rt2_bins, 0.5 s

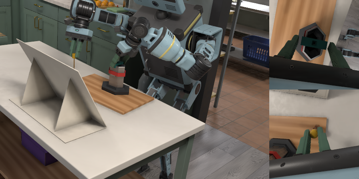R 682 -95 155, 34 11 -93, 25 -97 -2, 17. L 573 74 144, 0 -47 -88, -100 0 0, 69. Camera 1719 972 640, -76 -52 -39, -60 79 11

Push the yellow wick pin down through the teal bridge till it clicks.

0 128 128 145 128 128 128 255 127 131 143 128 128 137 80
